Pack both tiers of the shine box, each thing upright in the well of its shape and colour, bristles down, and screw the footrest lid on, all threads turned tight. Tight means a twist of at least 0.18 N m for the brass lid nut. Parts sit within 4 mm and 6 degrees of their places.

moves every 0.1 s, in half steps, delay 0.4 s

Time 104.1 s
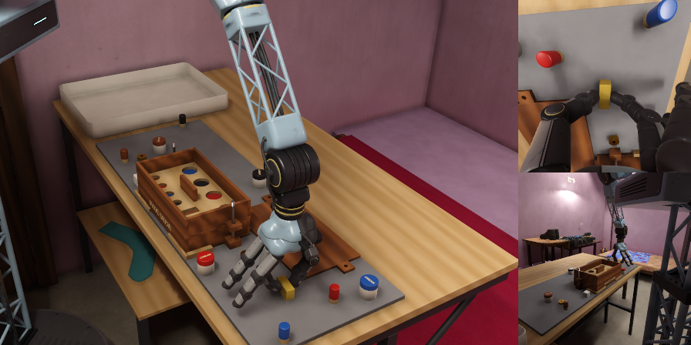C530 R518708498500600500409500460015t500480675i530619662m500518677r470617663e472550556

R468408529500448502500m500485494r500496502
R455418545500446502500i500494503r500496502e472402526
R441438557500446502500e470412529
R429460565500448502500i500495502r500496502e470420519
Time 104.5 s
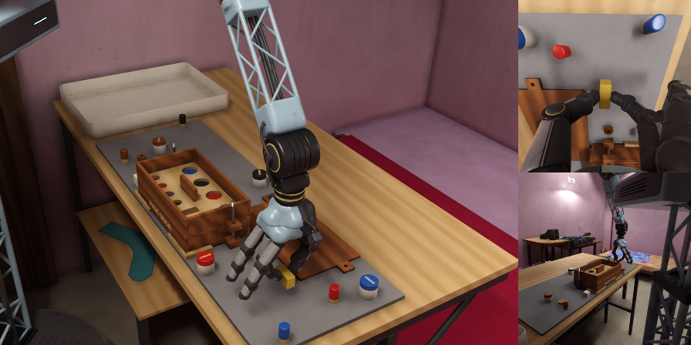C530 R518697499501600500414501448015t500481676i530610669m500519678r470608670e471540558

R423480569500448502500i500495502r500496502e472430510
R421490571500448502500i500495502e474440502
R421496573502448502500e478448494
R421500573502448502500i500497501r500498501
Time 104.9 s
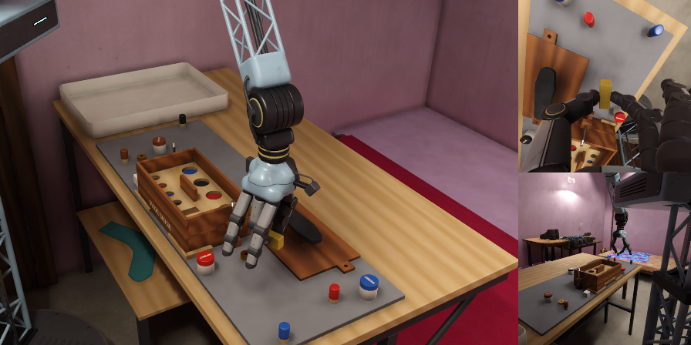C530 R510681506501600500437500422015t500481676i530602673m500519678r470602673e465518562

R421502571500448502500
R423502571500448502500
R421506571502448502500
R423514567502448502500
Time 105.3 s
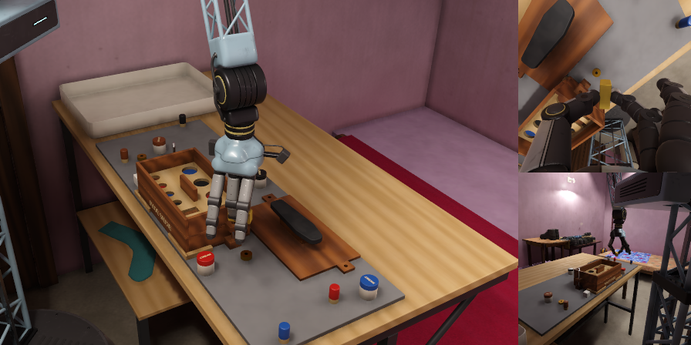C530 R491677523501600500478500402015t500481676i530596675m500519678r470598675e459503562

R433522559502454500500
R447530549502460500500
R467530531502470502500
R482530516502482502500
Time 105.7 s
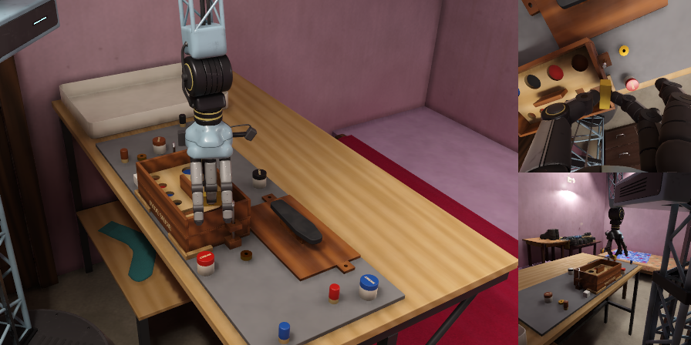C530 R474678539500600499518499402015t500481676i530594676m500519678r470597676e456495554

R494528508502490500500
R498524500
R500514498
hold
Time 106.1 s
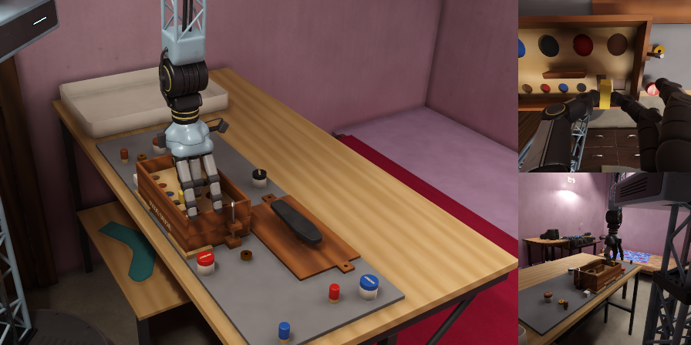C530 R462683549500600499548499412015t500481676i530594676m500519678r470597676e459499539

hold
hold
hold
hold
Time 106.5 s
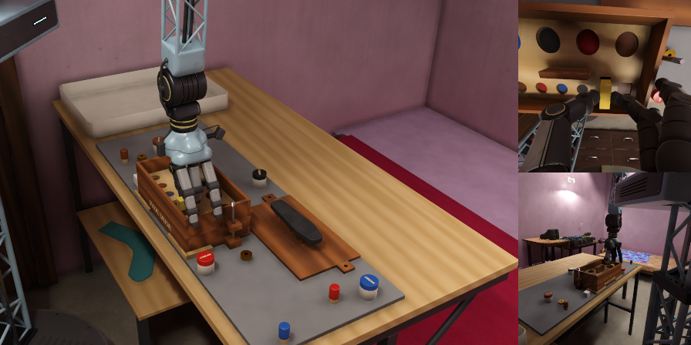C530 R462688550500600500552500414015t500481676i530594676m500519678r470597676e461504535

hold
R500506500
R498512498500498500500
R498516498
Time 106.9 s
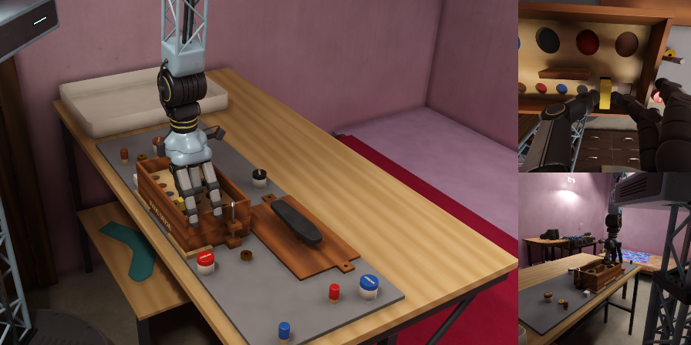C530 R462688550500600500551500414015t500481676i530594676m500519678r470597676e461505535

R500514500
R500514500
R500512500
R500508500
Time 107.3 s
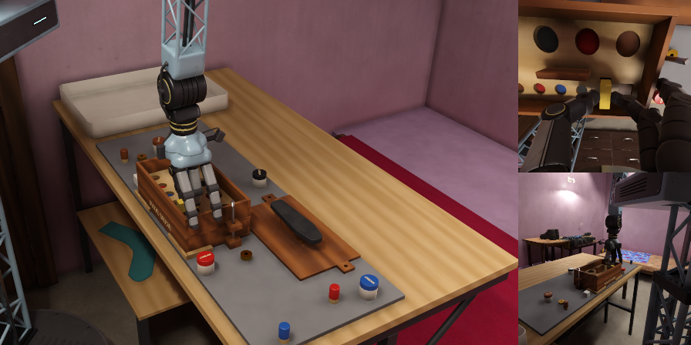C530 R461690550500600500552500415015t500481676i530594676m500519678r470597676e462506534

hold
hold
hold
hold
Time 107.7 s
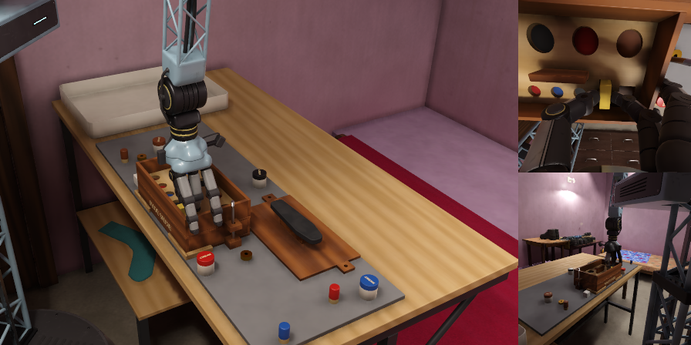C530 R462693550500600500552500415015t500481676i530595676m500519678r470597676e463509533

Rt500504498m500492497
Rt500499500m500499500r500499500
Rm500501500r500499500
Rr500500501
Rt500499500m500501500r500501500
Rt500498500i500502499m500501500r500502499
Rt500497500m500502500r500502499
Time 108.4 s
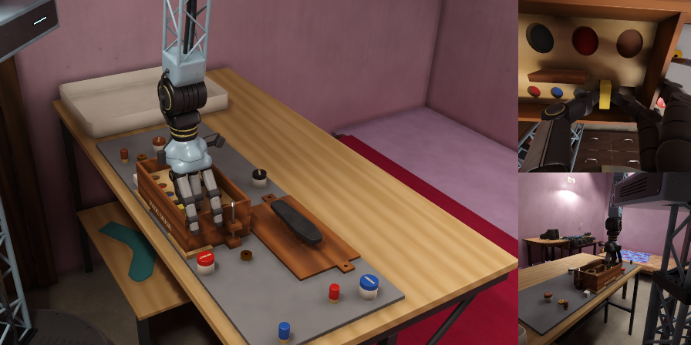C530 R462693550500600500552500415016t500480676i530595676m500519678r470597676e463510532

Ri500502499r500501499
Rt500499500m500500499
Rr500499500
R500490500i500510495r500509495
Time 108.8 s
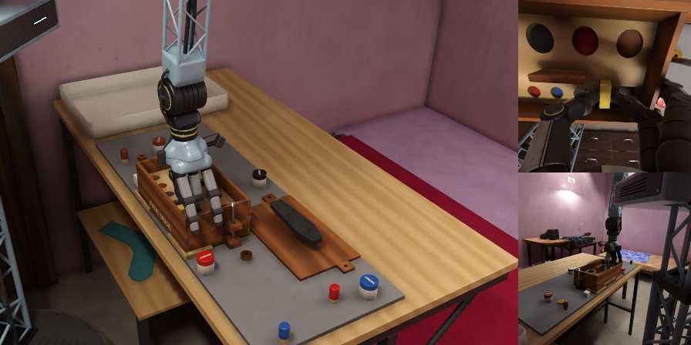C530 R461693550500600500552500415020t500478676i530596675m500521678r470599675e463510532

R500470500500502500500i500518490r500516490
R496460504500508500500t500499500i500517490m500501501r500516490
R492460510500516500500i500514490r500515489
R484464524500526500500i500511492r500511491
R469464545500536500500i500509494
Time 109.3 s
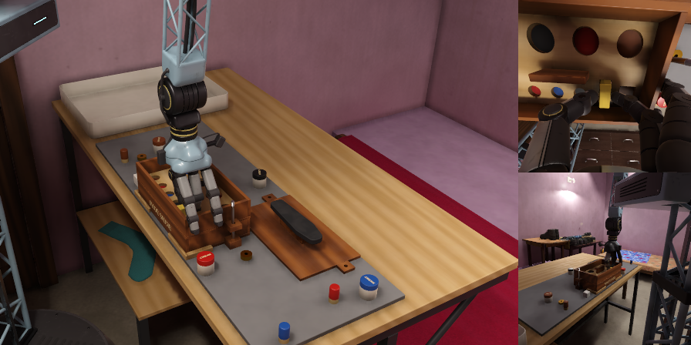C530 R461693550500600500552500415022t500476676i530598674m500521677r470601674e463509533

R457470561500544500500i500506496r500505496
R447480575500550500500i500502498
R443490583500554502500i500501499
R441494585500554502500
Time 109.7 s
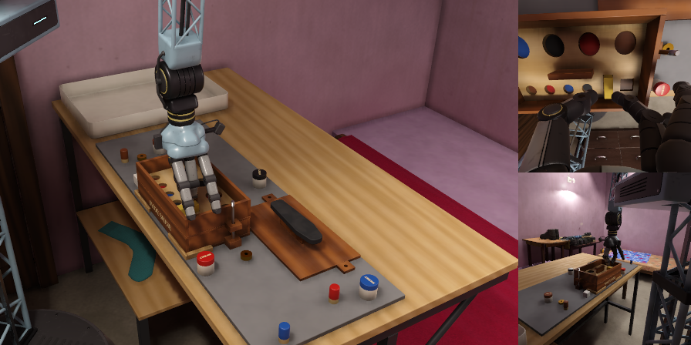C530 R460684553501600500541500409024t500476676i530618662m500522678r470620661e459500535

R441498587502554500500
R441500587502554500500
R441504585502554500500
R441510585500554500500
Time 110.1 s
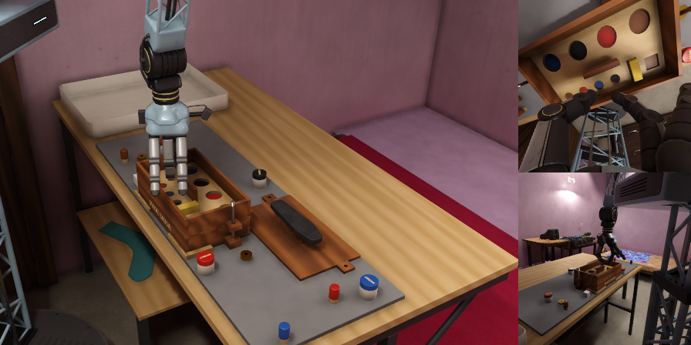C530 R450679566501600499510499401024t500476676i530623658m500522678r470625657e459501532

R443520581500554500500
R447534577502552500500
R455546563502548500500
R469554543502542500500
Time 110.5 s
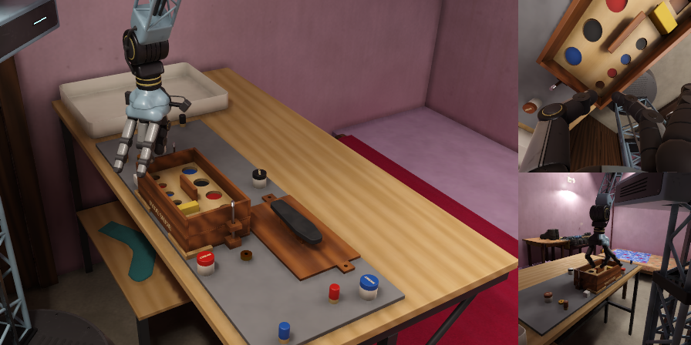C530 R436679588501600500464500407024t500476676i530625657m500522678r470625657e464513532

R482552524502532500500
R492544510500524500500
R498528504500514500500
hold
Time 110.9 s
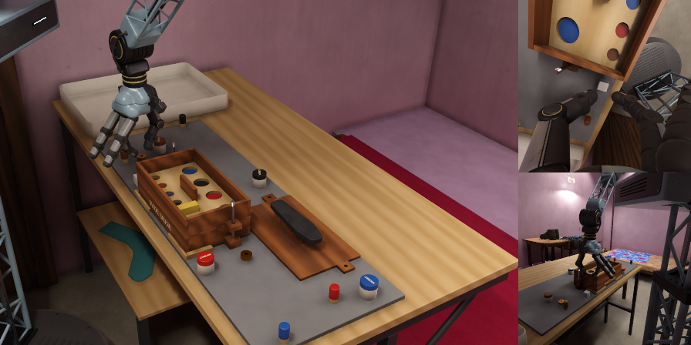C530 R425684603500600500433500425024t500476676i530625657m500522678r470625657e471533539

hold
R500500498
hold
hold
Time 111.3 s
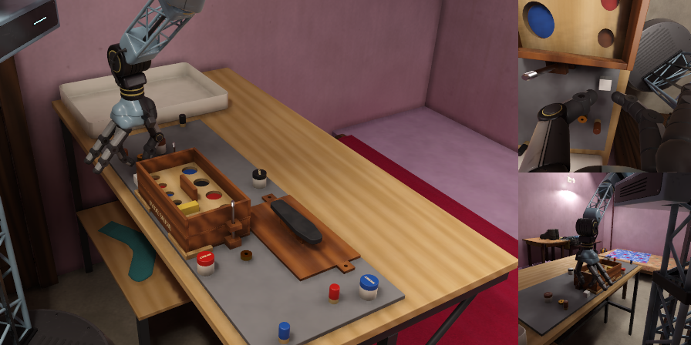C530 R422695608500600499418500443024t500476676i530625657m500522678r470625657e473548540

hold
R500516496500504500500t500497500m500503500
R500536492500506500500t500494500m500506500
R500542494t500494500m500506500
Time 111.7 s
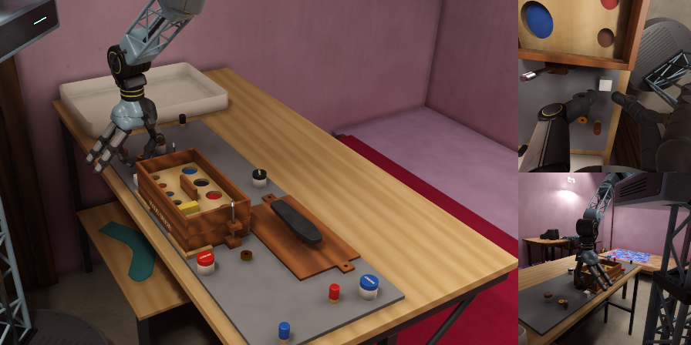C530 R422696608500600500418500443024t500476676i530625657m500522678r470625657e473548540

R500540496
R500534500
R498524500
R500512500t500499500
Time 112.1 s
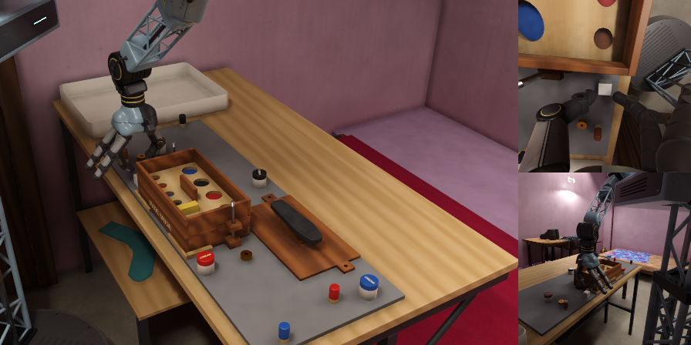C530 R422701607500600500416500445030t500472676i530625657m500526678r470625657e473552539

hold
hold
hold
Rt500504500m500495500
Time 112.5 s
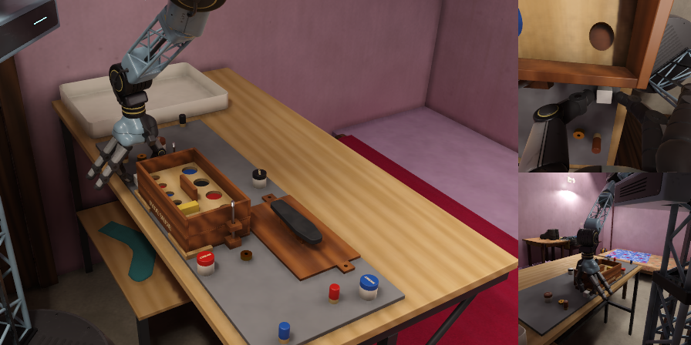C530 R422707607500600500416500445036t500469676i530625657m500528679r470625657e473558540

Rt500508500m500494500
Rt500511500m500494500
Rt500505500m500494500
Rt500501499m500498499
Rt500503498i500498502m500492497r500499501
Rt500507497i500494505m500487495r500495504
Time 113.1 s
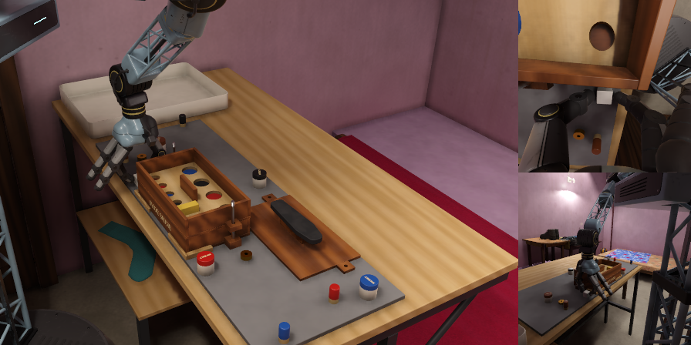C530 R422707607500600500416500445033t500470676i530625657m500527679r470625657e473559540

Rt500510496i500493506m500484494r500491508
R500484498t500510497i500492506
R500458498500502502500i500492506r500492506
R502430498498502504500i500492506r500492506
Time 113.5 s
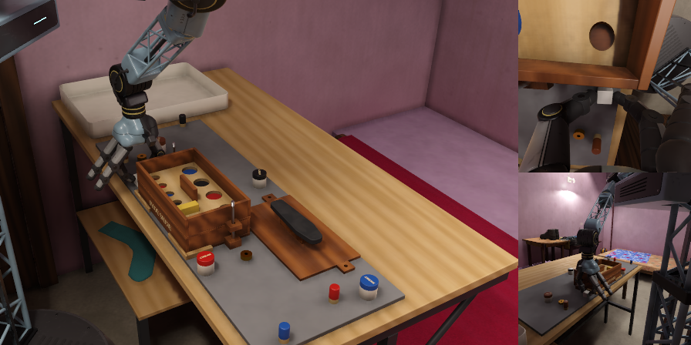C530 R422707607500600500416500445025t500475676i530625657m500523678r470625657e473559540

R506406496496500508500i500492505r500492506
R512398488494500508500i500492505r500492505e488390480
R518404478494500508500i500492505r500495503
R523426470494500508500i500492505r500498501
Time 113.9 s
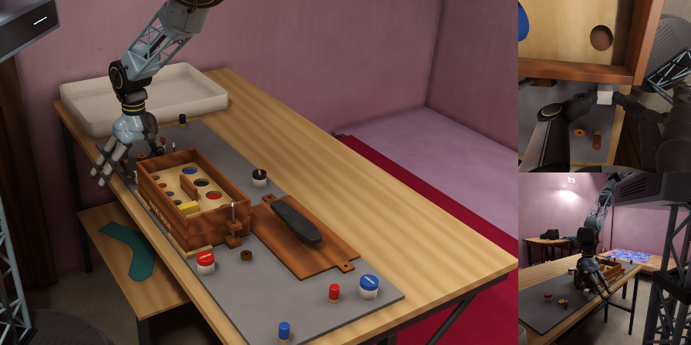C530 R422703606500600500416500446023t500476675i530616664m500522678r470616665e473555539

R527454466496500508500i500492505r500497502
R535478455496500508500
R551492435494502508500
R561498419494502508500e481480424
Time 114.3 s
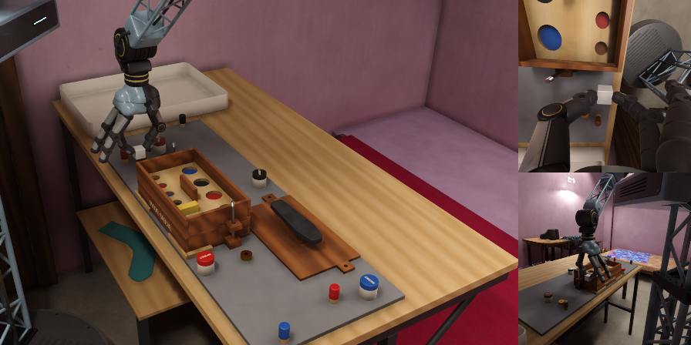C530 R424682604495600496416494446023t500476675i530606671m500522678r470606671e470533535

R567500411494500508500i500500499
R568502409494500508500
R567500411494502510500
R567500413492502510500i500497501r500501499
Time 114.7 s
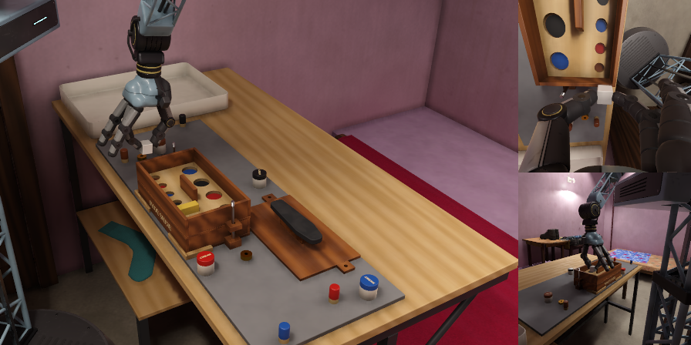C530 R432676593489599493416487447023t500476675i530599675m500522678r470604673e466522525

R569500411492500508500e479504436
R567502411494500508500
R566502411494500508500r500498501
R559508421494500506500
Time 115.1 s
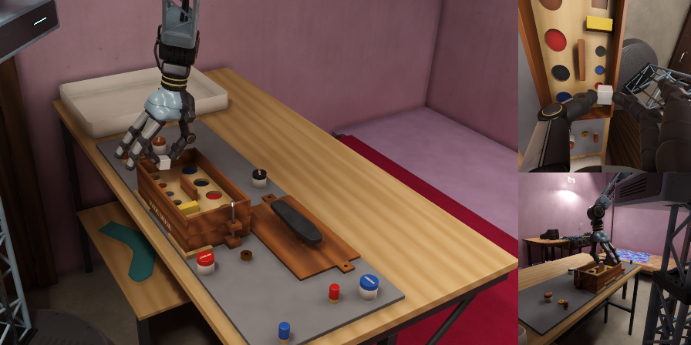C530 R447676573482598489417479448023t500476675i530598675m500522678r470603673e461519507

R547518439494500506500r500496502
R533528457494500504500
R522538474496500502500
R510542488496500502500r500498501
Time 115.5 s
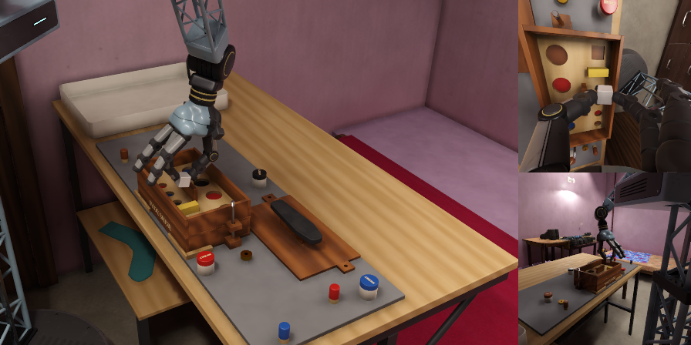C530 R461676553475596485419471450023t500476675i530595676m500522678r470603673e457521494

R504536496
R500524502
R500510500
hold
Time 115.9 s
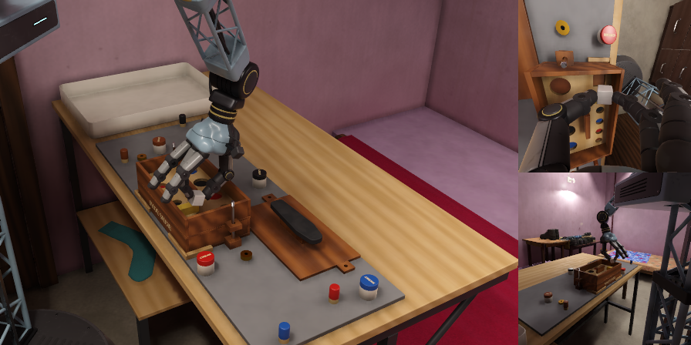C530 R469682543471594482420466451023t500476675i530595676m500522678r470600674e457527490

R500500500
hold
hold
hold
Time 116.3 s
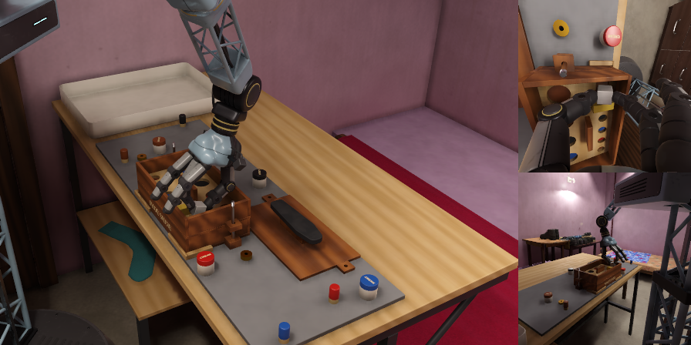C530 R470687543470594481420465451023t500476675i530595676m500522678r470599675e459532492

hold
R500506498
R500512498498500500500
R500514498
R500514500
R500514500500498500500
R500512500
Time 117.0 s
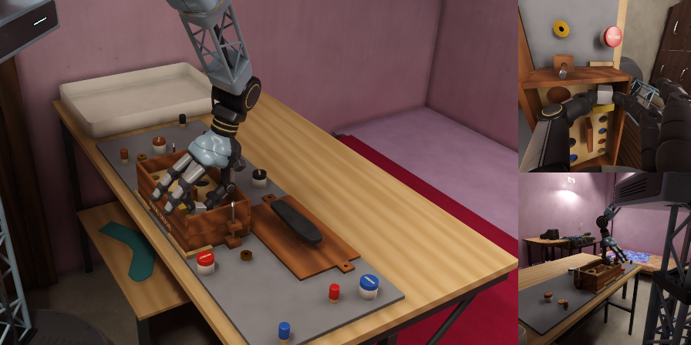C530 R470688542470594481420465451023t500476675i530595676m500522678r470599675e459532492

hold
R500502500
hold
hold
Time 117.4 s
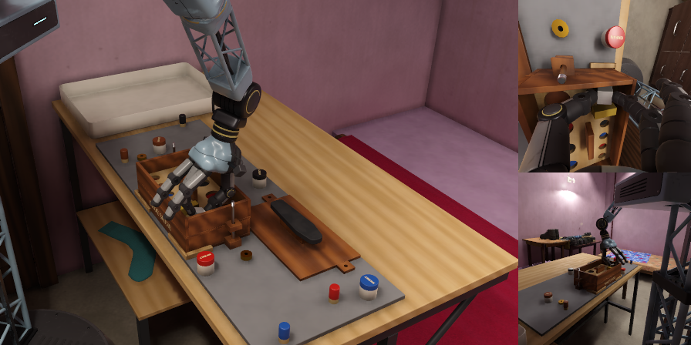C530 R470692542470593480421464451023t500476675i530595676m500522678r470599675e460535493

hold
Rt500505499m500492498r500499500
Rt500499500m500499500r500499500
Rm500501500r500501500
Rt500499500r500501500
Rt500499500m500500499
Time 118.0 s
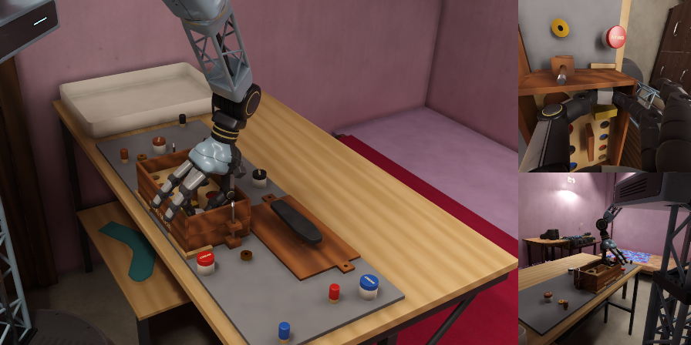C530 R470692542470593480421464451023t500476675i530595676m500522678r470599675e460535493

Rt500498500m500500499
Rt500497500m500501500
Rt500496500m500501500
R498490500
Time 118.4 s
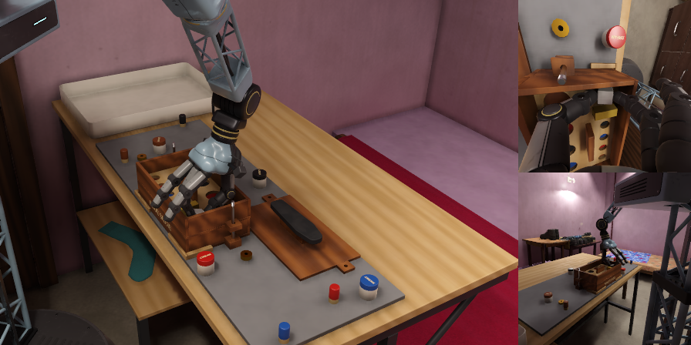C530 R470692542470593480421464451026t500475676i530595676m500525678r470599675e460535493

R498470502
R496458506502498500500t500499500i500502499r500501499
R492458512504494500500i500515492r500513492
R480462528506490498500i500517491r500515490
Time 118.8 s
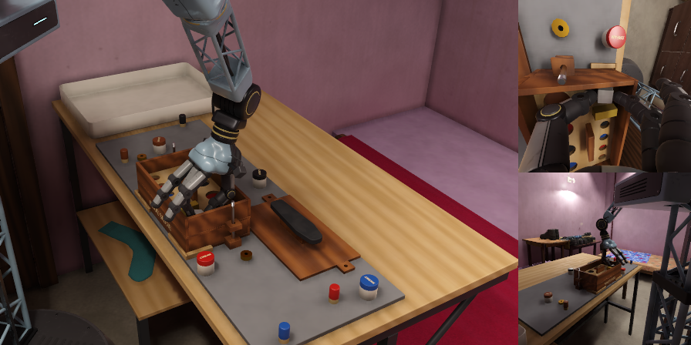C530 R470692542470593480421464451028t500474675i530595676m500525678r470599675e460535493

R465464553508486498500i500516490r500516490
R449468573508482498500i500515489r500515489e504478522
R441480583510482498500i500513490r500511491e511486532
R439490589510480496500r500507494e517494544
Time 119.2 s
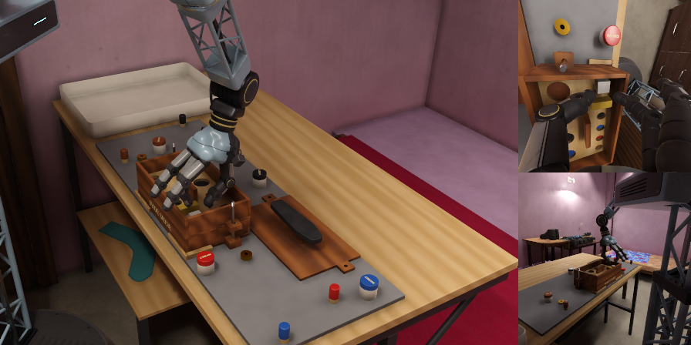C530 R469685543471594481421465449031t500472675i530598674m500526678r470601674e458529492

R438496591510480496500i500505496e521500554
R436498593510480496500i500502498r500502498e521504556
R438500591510480496500e523508564
R438500591510480496500i500501499
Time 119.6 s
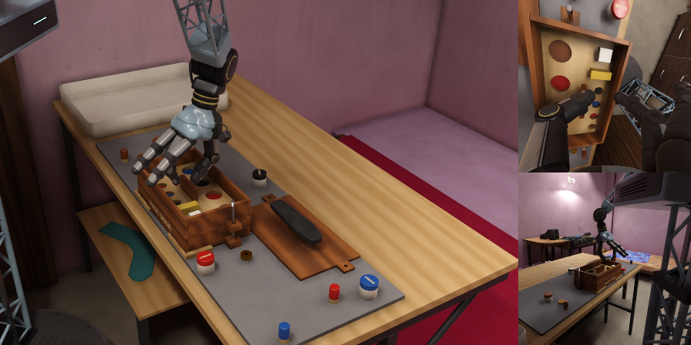C530 R459678558476596484428471437031t500472675i530619661m500526678r470620661e459523497

R438498591510480496500
R436500589510480496500
R438500589510480496500
R438498591508480496500e515520582
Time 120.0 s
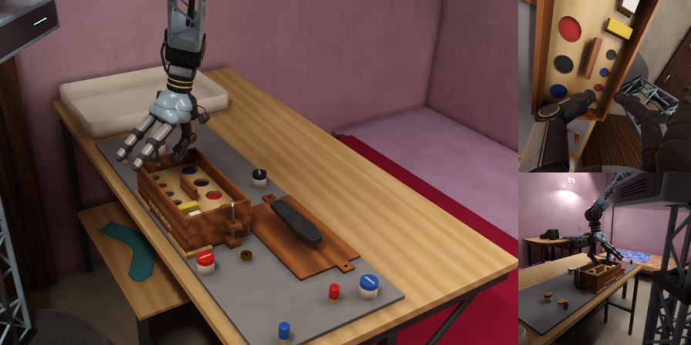C530 R445678578482597487438478425031t500472675i530624657m500526678r470624658e464524511

R438498591508480494500e511524588
R438502591508480494500e510526592
R438504589508480494500
R439512587508480494500
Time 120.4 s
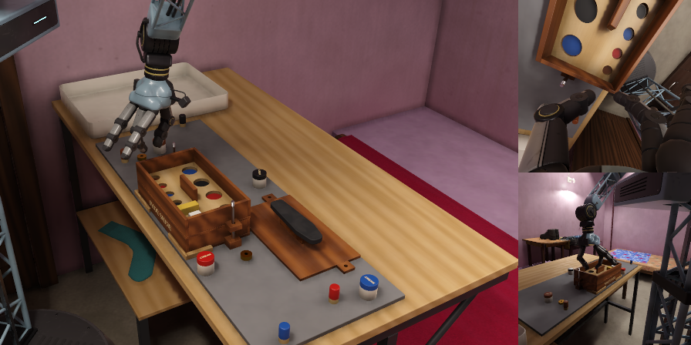C530 R432678598487599491450486415031t500472675i530625657m500526678r470624657e468527529

R439524587508480494500
R449536575506480494500
R463548553506484494500
R477550530504488494500
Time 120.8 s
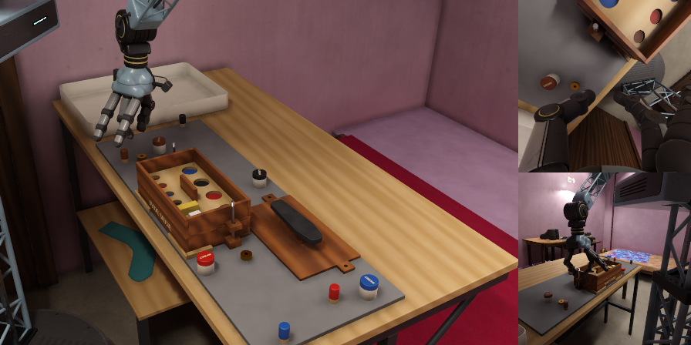C530 R420678616492600494461492408031t500472675i530625657m500526678r470624657e470532550

R488542512504490496500e498544524
R496528504
R500512500502498500500
hold
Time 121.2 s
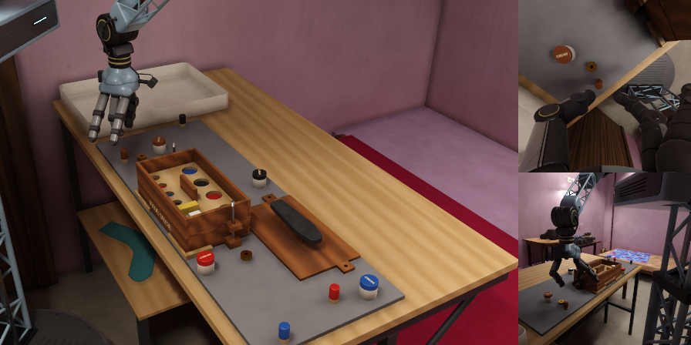C530 R408686635498600498476498403031t500472675i530625657m500526678r470624657e469542571

hold
hold
hold
R498518502
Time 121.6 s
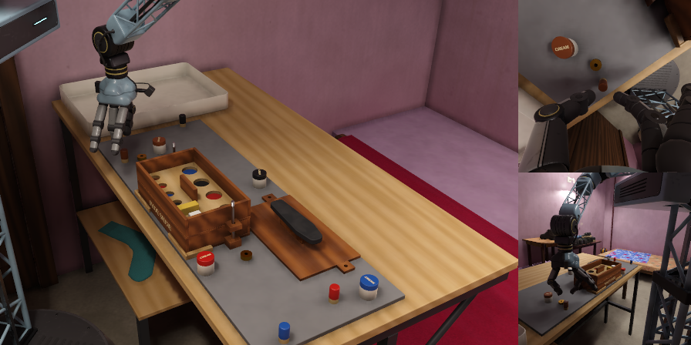C530 R406693637500600500481500402031t500472675i530625657m500526678r470624657e469549575

R496536506
R498544506
R498542502
R498534498
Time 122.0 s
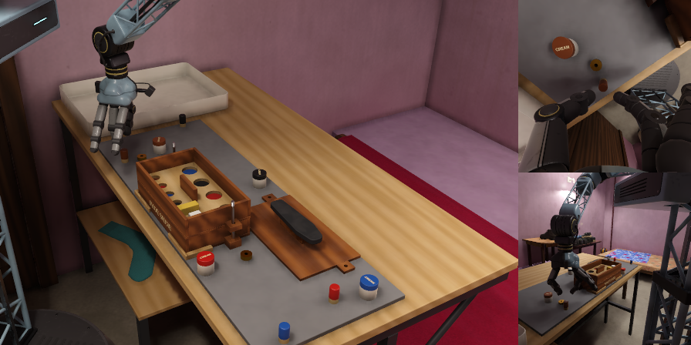C530 R406693637500600500481500402031t500472675i530625657m500526678r470624657e469549574

R500524498
R500512500
hold
hold
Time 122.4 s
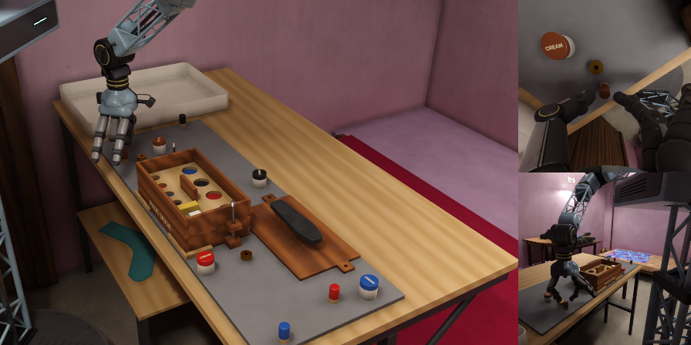C530 R406701638500600500481500402031t500472675i530625657m500526678r470624657e468556577

hold
Rt500502500m500497500
Rt500506500m500493500
Rt500509500m500490500
Rt500501500m500498499
